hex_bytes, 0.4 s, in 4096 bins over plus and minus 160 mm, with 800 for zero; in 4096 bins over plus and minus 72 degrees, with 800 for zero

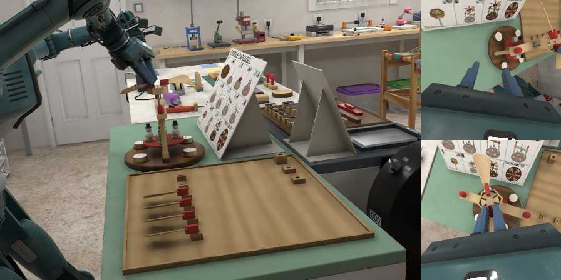R -188 213 1299, 45 82 35, 62 0 -79, 11. L -218 238 1533, 32 82 -47, -32 -37 -87, 48. Base. Camera 450, -2 29 96, 100 8 0

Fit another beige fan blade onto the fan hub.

6E7A2F6437E5801826C698008008008008008008F8800800800
